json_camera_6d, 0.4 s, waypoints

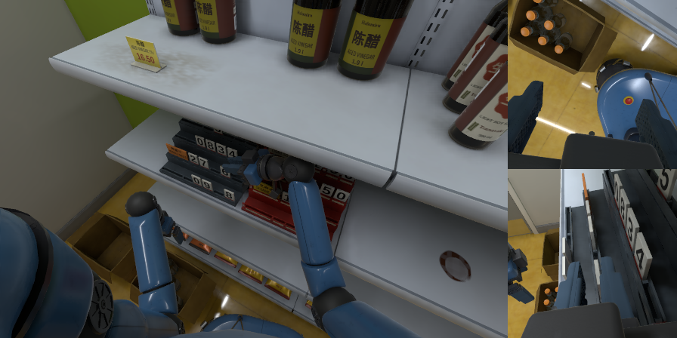R -70 -12 675, -78 -6 62, 47 -70 53, 19. L -306 239 799, 0 63 78, 99 12 -10, 94. Base. Head 13 51. Camera 1556, 0 -63 -77
{"right": {"position": [-0.070, -0.012, 0.675], "rotation": [-0.407, -0.708, -0.577, 0.473, -0.704, 0.531], "gripper": 0.019}, "left": {"position": [-0.306, 0.239, 0.799], "rotation": [0.152, -0.767, 0.624, 0.988, 0.116, -0.099], "gripper": 0.094}, "base": [0.000, 0.000, 0.000], "head": [0.221, 0.886]}

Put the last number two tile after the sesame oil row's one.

{"right": {"position": [-0.184, -0.048, 0.726], "rotation": [-0.419, -0.713, -0.563, 0.478, -0.700, 0.531], "gripper": 0.019}, "left": {"position": [-0.306, 0.240, 0.799], "rotation": [0.152, -0.767, 0.624, 0.988, 0.115, -0.099], "gripper": 0.094}, "base": [0.000, 0.000, 0.000], "head": [0.221, 0.886]}
